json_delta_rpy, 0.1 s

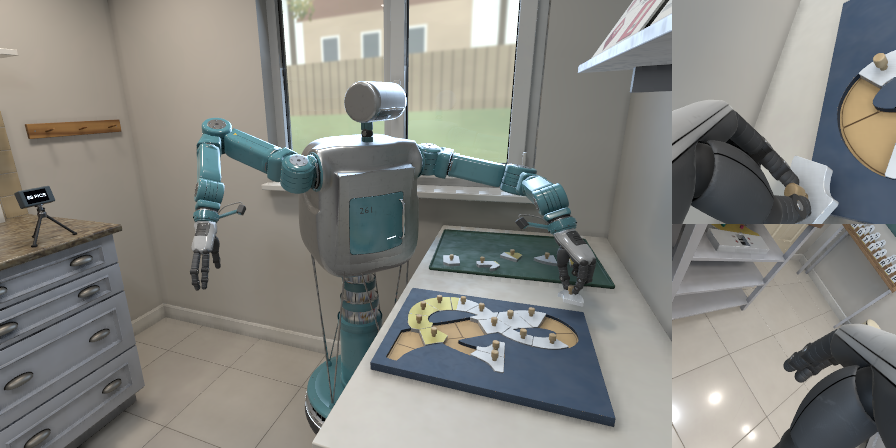R 198 -540 122, -5 0 -100, 88 -47 -5, 96, tips 15 -12 123, 21 106 124, 4 106 125. L 649 247 85, 0 1 -100, -100 9 0, 3, tips 15 -33 124, 16 -58 126, 6 -45 65. Base. Camera 1211 -623 527, -88 39 -28, 42 91 -4

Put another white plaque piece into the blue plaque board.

{"left": {"position": {"x": 10.0, "y": -15.1, "z": -0.4}, "rotation": {"roll": -0.5, "pitch": 0.0, "yaw": -4.1}, "grip": 0.00}}
